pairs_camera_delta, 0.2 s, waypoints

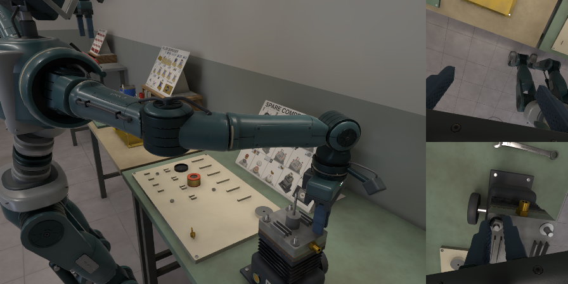R 223 170 629, 0 92 40, -61 32 -73, 17. L -516 -440 1237, 0 92 40, 60 32 -73, 110. Base. Camera 605, 0 -92 -40

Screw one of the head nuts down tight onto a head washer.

R: position x=+0 y=+0 z=+0 grip=-17 | L: position x=+0 y=+0 z=+0 | base forward=+0 left=+0 turn_left=+0.0
